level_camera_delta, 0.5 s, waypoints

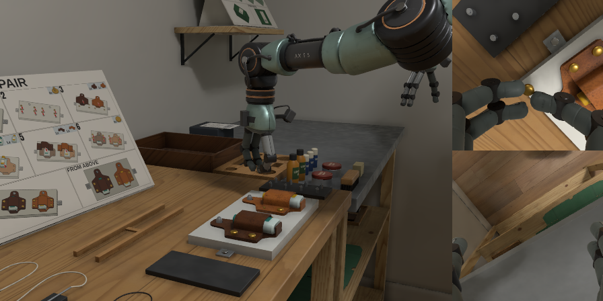R 606 173 1459, 0 100 0, -83 0 -56, 126, tips 0 -75 146, 12 74 147, -12 74 147. L 68 267 965, -1 100 0, 36 1 -93, 3, tips 0 11 130, 12 -11 131, -12 -7 129. Base. Camera 326, 0 22 97, 100 0 0

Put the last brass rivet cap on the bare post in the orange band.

R500500500 L499506386500424499497t500498499i500503498m500500500 B500500500
